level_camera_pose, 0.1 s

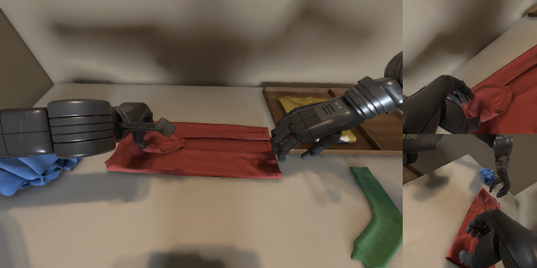R 209 307 211, 0 100 1, -100 0 0, 36, tips 15 21 124, 21 73 125, 4 72 125, -13 73 121, -27 75 109. L -136 342 295, 0 98 18, 0 18 -98, 36, tips 14 -21 124, 21 -73 125, 4 -72 125, -12 -73 122, -27 -75 109. Base. Head 0 36. Camera 1212, 2 75 66, 100 -2 0
R552577303500600501400500500036t500500500i500500500m500500500r500500500l500500500 L466586324500598518500518402036t500500500i500500500m500500500r500500500l500500500 B500500500 E500500

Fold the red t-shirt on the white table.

R552578305500600500400500500036 L466587325500599517500517401036 B526499501
